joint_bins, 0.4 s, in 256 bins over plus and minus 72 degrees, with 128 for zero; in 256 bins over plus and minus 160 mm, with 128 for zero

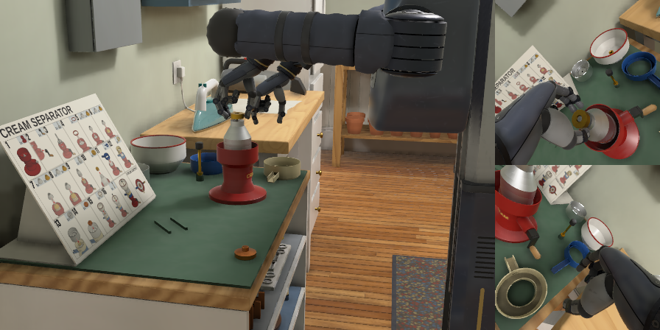R joints 49 100 -68 119 88 -33 -3, 425 -412 159, 0 0 -100, 92 39 0, 36, tips 15 12 124, 15 82 125, 7 44 75, -10 40 65, -22 39 59. L joints 93 -7 -94 95 56 -91 100, 465 -164 224, 0 -1 -100, -100 6 0, 36, tips 15 -21 125, 24 -72 125, 6 -72 125, -10 -40 66, -22 -39 60. Torso joints 708. Base. Camera 156 1319 517, 18 -95 -27, -98 -19 0

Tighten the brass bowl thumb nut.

128 128 128 128 127 128 129 94 128 128 128 128 128 128 128 128 128 128 128 128 128 128 128 126 119 129 117 132 112 150 65 128 123 128 127 132 128 128 132 128 128 128 128 128 128 128 130 128 128 128
